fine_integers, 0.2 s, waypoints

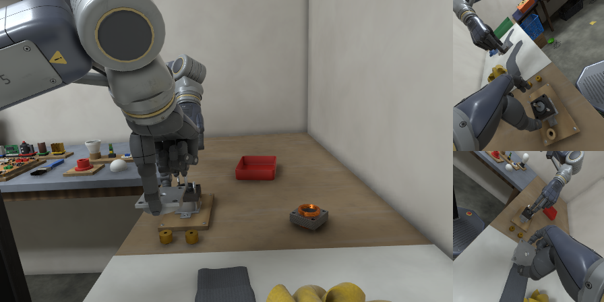R 481 -59 168, 0 0 -100, -27 96 0, 34, tips 15 13 125, 16 80 126, 6 45 63, -10 42 56, -22 42 51. L 385 196 125, 0 0 -100, -27 96 0, 76, tips 15 -1 125, 24 -92 126, 6 -92 125, -10 -40 67, -22 -39 59. Base. Camera 692 -389 326, -31 91 -26, 95 30 -6
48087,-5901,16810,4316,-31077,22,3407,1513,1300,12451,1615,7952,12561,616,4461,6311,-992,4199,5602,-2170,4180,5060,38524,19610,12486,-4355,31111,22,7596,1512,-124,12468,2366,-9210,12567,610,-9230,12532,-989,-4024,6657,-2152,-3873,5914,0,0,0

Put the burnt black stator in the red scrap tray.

48077,-5901,16836,4308,-31079,36,1886,1847,4307,11845,1862,4941,11842,616,4418,6315,-998,4259,5592,-2111,4121,5085,38590,19679,12185,-4361,31097,0,7643,1524,-89,12476,2364,-9227,12565,689,-9265,12531,-1024,-4055,6608,-2118,-3870,5949,-6,-3,-1
